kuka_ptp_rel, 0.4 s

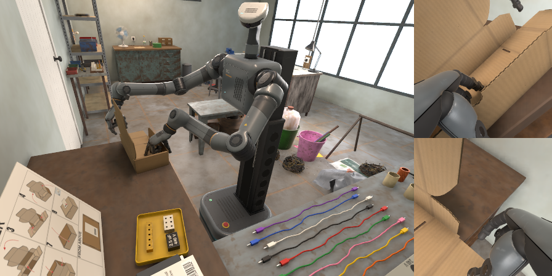R joints 44 37 -24 68 61 -75 6, 677 -256 51, -30 18 -94, 93 29 -24, 31, tips 17 14 123, 26 79 125, 6 44 75, -13 40 67. L joints 42 34 -70 109 14 -79 80, 525 -6 13, 0 -2 -100, -100 4 0, 72, tips 17 13 122, 29 -106 123, 6 -44 75, -13 -40 67. Torso joints 653. Base. Camera 687 891 614, -38 -78 -49, -91 41 4

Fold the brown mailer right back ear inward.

R: PTP_REL {A1 0.52, A2 -0.23, A3 -0.11, A4 -1.07, A5 0.09, A6 0.21, A7 -0.51}
R: GRIP(31.6)
L: PTP_REL {A1 -0.01, A2 0.03, A3 0.01, A4 0.07, A5 -0.01, A6 -0.03, A7 0.01}
L: GRIP(69.6)
L: SET_index({index_x 0.4, index_y 1.4, index_z 0.1})
